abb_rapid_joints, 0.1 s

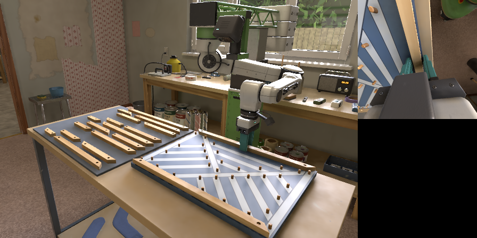R joints -121 81 96 119 -79 -89 91, 503 315 35, 0 0 -100, -100 0 0, 31. Torso joints 350. Base. Camera 1324 698 468, -69 -63 -35, -67 74 0
MoveAbsJ [-121.1,80.9,95.7,118.9,-79.3,-89.3,91.5], vmax, fine, tool0;
g_MoveTo 31.3;
Set_torso [350.4];
Set_base [0.0,0.0,0.0];

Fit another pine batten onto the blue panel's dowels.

MoveAbsJ [-121.1,81.3,95.1,119.2,-79.9,-89.6,91.3], vmax, fine, tool0;
